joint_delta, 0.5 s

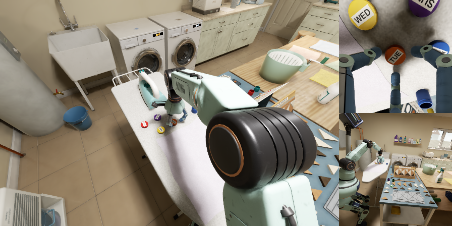R joints -51 40 68 -9 65 45, 371 475 127, -1 -1 -100, 99 17 -1, 55, tips 0 -34 147, 32 18 147, -30 18 146. Torso joints 202. Base. Camera 38 256 665, 51 38 -77, 60 -80 0

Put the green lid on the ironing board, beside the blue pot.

R575373669505447368494t500502501i495497500m503498501
